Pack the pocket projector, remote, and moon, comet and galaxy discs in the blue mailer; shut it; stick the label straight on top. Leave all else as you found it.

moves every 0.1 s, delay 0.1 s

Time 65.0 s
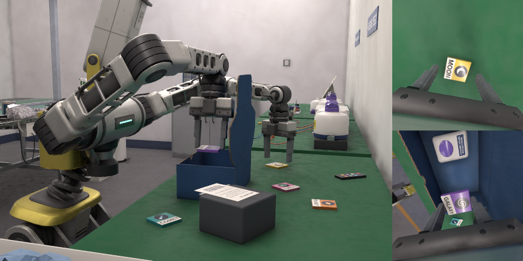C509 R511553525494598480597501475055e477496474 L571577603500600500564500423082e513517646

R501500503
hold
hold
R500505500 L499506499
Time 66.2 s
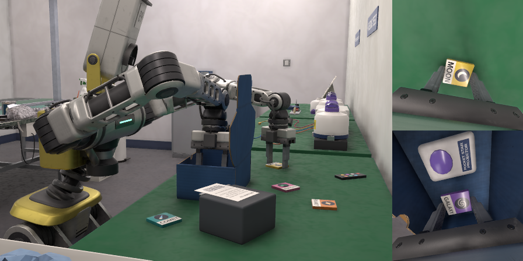C509 R511577528494598480596500472055e483504476 L570583602500600500564500423055e513518646

R500511500
R500505500 L500500500500500500496
R500502500500500500512
hold
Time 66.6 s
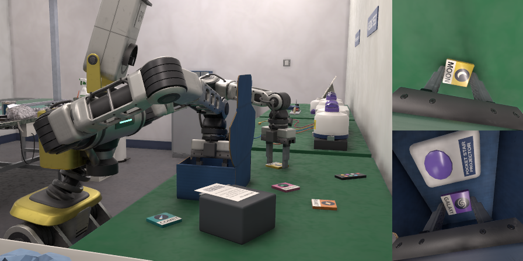C509 R511581528495598480596500472061e484507476 L570583602500600500564500423055e513518646

hold
hold
R500493500 L500493500
R500485500 L499484500
R500471500 L494472500500499500500
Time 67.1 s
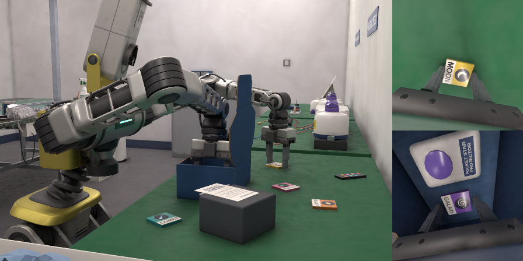C509 R511581528494598480596500472067e484507476 L570582602500600500564500423055e513518646

R500460500 L486465500500498500500
R500452500 L472465500500496500500
R499450498500500500515e486478500 L460471501500494500500
R495455490502502499500e481479490 L454476501500493501500
